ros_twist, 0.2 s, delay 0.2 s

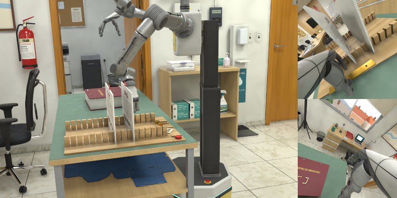R 557 76 1284, 0 0 -100, 100 0 0, 104, tips 9 -10 133, 25 112 135, 7 113 135, -11 113 131. L 385 655 883, 0 0 -100, 31 -95 0, 18, tips 16 -27 122, 18 -75 123, 7 -47 80, -11 -44 72. Base. Camera 211 2231 1333, 5 -97 -23, -100 -4 -3

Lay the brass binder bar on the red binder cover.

right_twist: {linear: {x: -0.001, y: -0.002, z: 0.001}, angular: {x: 0.00, y: 0.00, z: 0.00}}
right_gripper: {position: 0.104}
right_thumb: {thumb_x: 0.000, thumb_y: 0.000, thumb_z: 0.000}
right_index: {index_x: 0.000, index_y: 0.000, index_z: 0.000}
right_middle: {middle_x: 0.000, middle_y: 0.000, middle_z: 0.000}
right_ring: {ring_x: 0.000, ring_y: 0.000, ring_z: 0.000}
left_twist: {linear: {x: -0.003, y: -0.001, z: -0.024}, angular: {x: 0.00, y: 0.00, z: 0.00}}
left_gripper: {position: 0.018}
left_thumb: {thumb_x: 0.000, thumb_y: 0.000, thumb_z: 0.000}
left_index: {index_x: 0.000, index_y: 0.000, index_z: 0.000}
left_middle: {middle_x: 0.000, middle_y: 0.000, middle_z: 0.000}
left_ring: {ring_x: 0.000, ring_y: 0.000, ring_z: 0.000}
cmd_vel: {linear: {x: 0.000, y: 0.000}, angular: {z: 0.00}}
